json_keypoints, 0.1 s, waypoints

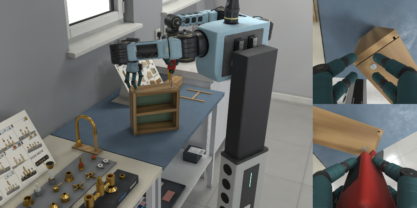R 392 67 1217, 1 0 -100, -2 -100 0, 21, tips 18 -19 130, 19 19 130, -19 17 130, -19 -16 130. L 460 265 1112, 0 0 -100, 54 -84 0, 25, tips 19 21 131, 19 -20 131, -19 -21 131, -19 21 131. Base. Camera -1110 1194 1869, 75 -51 -43, -56 -83 0
{"right": {"points": [391.0, 67.6, 1336.9, 392.5, 88.1, 1216.9, 391.6, 46.8, 1216.9], "thumb": [18.2, -18.7, 130.0], "index": [18.6, 18.9, 130.2], "middle": [-18.6, 16.6, 129.9], "ring": [-18.6, -15.7, 129.7]}, "left": {"points": [459.9, 265.1, 1231.7, 471.7, 246.1, 1111.7, 447.4, 283.5, 1111.6], "thumb": [18.5, 20.5, 131.4], "index": [18.6, -20.4, 131.0], "middle": [-18.6, -20.5, 131.3], "ring": [-18.6, 20.5, 130.7]}, "base": [0.0, 0.0, 0.000]}

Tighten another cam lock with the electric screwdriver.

{"right": {"points": [392.5, 67.7, 1332.1, 393.0, 80.9, 1212.1, 392.5, 53.7, 1212.2], "thumb": [16.7, 7.4, 118.0], "index": [22.6, -20.0, 105.3], "middle": [-15.6, -22.6, 102.9], "ring": [-15.6, 23.2, 101.8]}, "left": {"points": [461.1, 265.7, 1231.0, 472.7, 246.9, 1111.0, 448.5, 284.1, 1111.1], "index": [18.6, -20.2, 131.2], "middle": [-18.6, -20.3, 131.5], "ring": [-18.6, 21.0, 131.0]}, "base": [0.4, -0.6, 0.000]}
